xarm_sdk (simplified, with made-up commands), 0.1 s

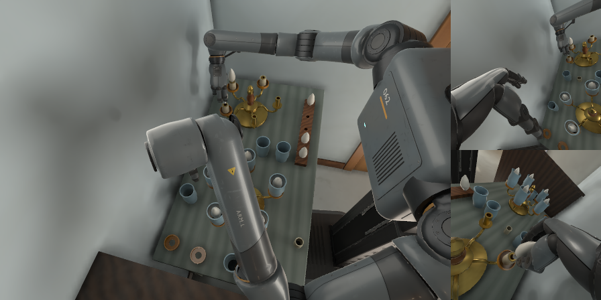R 536 -435 204, 0 -1 -100, -4 100 -1, 27, tips 16 24 124, 25 69 125, 6 67 125, -14 43 56. L 559 48 524, 0 -1 -100, -62 78 -1, 96, tips 17 13 122, 29 -106 123, 6 -107 125, -13 -40 67. Base. Camera 394 319 1018, 12 -51 -86, -99 -9 -8
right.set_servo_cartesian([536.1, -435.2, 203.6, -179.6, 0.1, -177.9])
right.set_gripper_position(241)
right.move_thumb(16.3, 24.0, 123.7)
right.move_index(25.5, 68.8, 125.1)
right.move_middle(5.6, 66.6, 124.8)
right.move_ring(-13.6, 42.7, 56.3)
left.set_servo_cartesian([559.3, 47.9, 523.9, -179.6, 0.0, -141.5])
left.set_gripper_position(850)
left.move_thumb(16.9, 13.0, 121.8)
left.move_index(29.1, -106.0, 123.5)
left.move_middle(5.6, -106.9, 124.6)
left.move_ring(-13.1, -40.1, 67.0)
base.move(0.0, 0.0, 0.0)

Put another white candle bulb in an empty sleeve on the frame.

right.set_servo_cartesian([535.2, -435.0, 194.4, -180.1, 0.1, -178.3])
right.set_gripper_position(106)
right.move_thumb(17.3, 34.9, 121.7)
right.move_index(25.5, 62.4, 123.8)
right.move_middle(5.6, 62.2, 123.5)
right.move_ring(-13.5, 42.8, 56.2)
left.move_thumb(16.9, 12.7, 122.0)
left.move_ring(-12.9, -40.2, 66.9)
